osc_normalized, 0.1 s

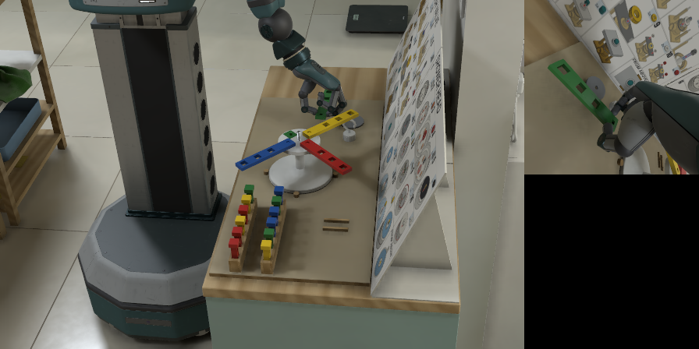R 284 521 48, 23 -6 -97, 8 100 -4, 10, tips 18 29 107, 18 64 108, 7 45 63. Base. Camera 1878 708 1061, -79 -17 -59, -16 99 -6

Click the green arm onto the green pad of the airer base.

[-0.001, 0.002, 0.057, 0.000, 0.000, 0.000, 1.00, 0.000, 0.000, 0.000, 0.000, 0.000, 0.000, 0.000, 0.000, 0.000, 0.000, 0.000, 0.000]
